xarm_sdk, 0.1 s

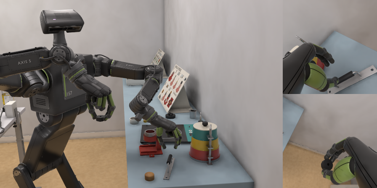R 489 -301 350, 1 0 -100, 94 35 1, 21, tips 15 27 124, 24 63 126, 6 64 125, -11 43 56, -22 42 51. L 554 64 111, 16 5 -99, -94 -30 -17, 34, tips 15 -22 125, 24 -71 125, 6 -71 126, -10 -41 66, -21 -39 59. Base. Camera 1086 -1016 664, -51 82 -26, 85 52 -3
right.set_servo_cartesian([488.9, -301.1, 349.7, 179.4, 0.5, 110.6])
right.set_gripper_position(188)
right.move_thumb(15.4, 27.4, 124.2)
right.move_index(24.1, 63.1, 125.8)
right.move_middle(5.8, 64.3, 125.5)
right.move_ring(-10.5, 42.6, 55.9)
right.move_little(-22.0, 41.5, 50.9)
left.set_servo_cartesian([554.4, 63.7, 110.7, -170.2, 0.0, -72.0])
left.set_gripper_position(299)
left.move_thumb(14.6, -22.1, 124.6)
left.move_index(23.8, -70.8, 125.4)
left.move_middle(5.9, -71.0, 125.5)
left.move_ring(-9.8, -40.6, 65.6)
left.move_little(-21.3, -39.2, 59.4)
base.move(0.0, 0.0, 0.0)

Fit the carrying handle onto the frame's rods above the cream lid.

right.set_servo_cartesian([488.6, -301.4, 349.8, 179.4, 0.6, 110.6])
right.set_gripper_position(58)
right.move_thumb(18.0, 47.4, 118.1)
right.move_index(22.1, 51.4, 122.0)
right.move_middle(5.7, 55.8, 122.0)
right.move_ring(-9.9, 42.1, 56.3)
right.move_little(-21.6, 41.5, 50.9)
left.set_servo_cartesian([552.3, 63.5, 100.7, -170.3, 0.0, -72.0])
left.set_gripper_position(304)
left.move_thumb(14.7, -22.2, 124.7)
left.move_index(23.7, -70.8, 125.4)
left.move_middle(5.9, -71.1, 125.5)
left.move_ring(-10.0, -40.7, 64.9)
left.move_little(-21.0, -39.2, 59.6)
